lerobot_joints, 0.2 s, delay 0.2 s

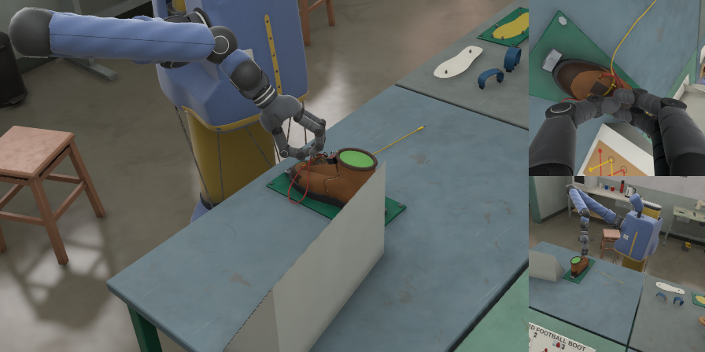R joints 137 52 -124 129 -44 4 118, 705 -143 914, 44 42 -79, 47 65 60, 0, tips 0 -7 158, 15 4 159, -15 4 160. Torso joints 406. Base. Camera 1942 -880 1911, -73 35 -59, 49 87 -9
{"j1.pos": 137.4, "j2.pos": 51.8, "j3.pos": -123.8, "j4.pos": 129.3, "j5.pos": -44.4, "j6.pos": 3.7, "j7.pos": 118.0, "grip.pos": 0, "thumb_x.pos": 0.0, "thumb_y.pos": -6.6, "thumb_z.pos": 157.8, "index_x.pos": 15.2, "index_y.pos": 4.3, "index_z.pos": 159.2, "middle_x.pos": -15.2, "middle_y.pos": 4.2, "middle_z.pos": 159.6, "t1.pos": 405.7, "forward.pos": 0.0, "left.pos": 0.0, "turn_left.pos": 0.0}

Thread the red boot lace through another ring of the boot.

{"j1.pos": 137.7, "j2.pos": 53.1, "j3.pos": -123.9, "j4.pos": 129.2, "j5.pos": -45.0, "j6.pos": 4.3, "j7.pos": 117.2, "grip.pos": 0, "thumb_x.pos": 0.0, "thumb_y.pos": -0.8, "thumb_z.pos": 153.6, "index_x.pos": 15.2, "index_y.pos": -0.4, "index_z.pos": 156.4, "middle_x.pos": -15.2, "middle_y.pos": -1.0, "middle_z.pos": 156.3, "t1.pos": 405.7, "forward.pos": 0.0, "left.pos": 0.1, "turn_left.pos": 0.0}
